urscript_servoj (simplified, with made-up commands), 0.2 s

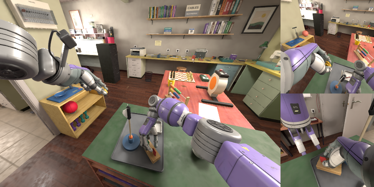R joints 97 1 -80 38 109 -109 -74, 441 -16 849, -47 -35 -81, -60 80 0, 18, tips 15 30 125, 24 62 126, 6 63 126, -10 40 66. L joints -10 108 61 137 -106 67 -68, 466 187 1136, 28 -50 -82, -86 -51 2, 10, tips 15 -32 124, 24 -57 126, 6 -58 125, -11 -43 56. Torso joints 409. Base. Camera 183 11 1312, 84 11 -53, 13 -99 0
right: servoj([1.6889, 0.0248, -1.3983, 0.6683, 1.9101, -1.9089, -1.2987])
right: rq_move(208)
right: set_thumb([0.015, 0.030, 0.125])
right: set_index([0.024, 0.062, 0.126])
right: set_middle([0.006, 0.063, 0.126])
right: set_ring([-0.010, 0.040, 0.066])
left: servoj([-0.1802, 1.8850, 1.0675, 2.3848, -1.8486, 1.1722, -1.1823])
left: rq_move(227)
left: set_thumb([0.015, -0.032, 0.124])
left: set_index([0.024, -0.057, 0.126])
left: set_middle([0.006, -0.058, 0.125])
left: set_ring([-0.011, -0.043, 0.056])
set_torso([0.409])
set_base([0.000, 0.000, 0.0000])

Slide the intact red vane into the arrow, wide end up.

right: servoj([1.6860, 0.0508, -1.4448, 0.7071, 1.9487, -1.8775, -1.2956])
right: rq_move(231)
right: set_thumb([0.015, 0.035, 0.125])
right: set_index([0.024, 0.056, 0.126])
right: set_middle([0.006, 0.057, 0.126])
right: set_ring([-0.010, 0.040, 0.065])
left: servoj([-0.1814, 1.8846, 1.0665, 2.3851, -1.8501, 1.1717, -1.1820])
left: rq_move(255)
left: set_thumb([0.016, -0.044, 0.121])
left: set_index([0.022, -0.049, 0.123])
left: set_middle([0.006, -0.054, 0.123])
